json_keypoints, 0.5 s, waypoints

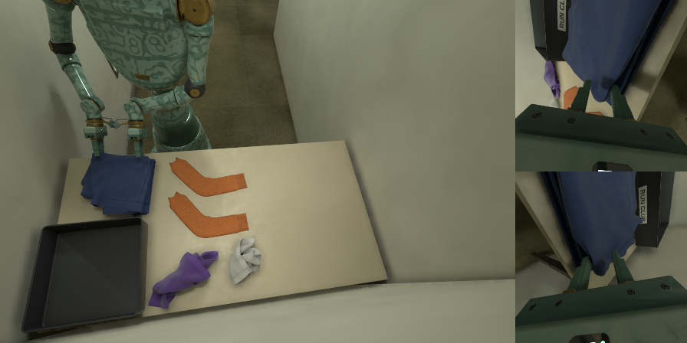R 411 -191 81, 76 13 -64, 63 11 77, 38. L 387 -13 81, 77 13 -63, -62 -11 -78, 36. Base. Camera 908 497 1186, -43 4 -90, -12 99 10
{"right": {"points": [319.8, -206.8, 157.1, 392.9, -194.0, 58.5, 429.1, -187.5, 103.2]}, "left": {"points": [294.9, -29.4, 156.5, 370.0, -16.3, 59.7, 404.2, -10.1, 103.1]}, "base": [0.0, 0.0, 0.000]}

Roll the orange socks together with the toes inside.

{"right": {"points": [294.1, -211.6, 167.5, 365.6, -199.4, 67.6, 402.5, -192.6, 111.6]}, "left": {"points": [268.8, -34.0, 167.4, 340.7, -21.0, 67.6, 378.4, -14.5, 113.5]}}
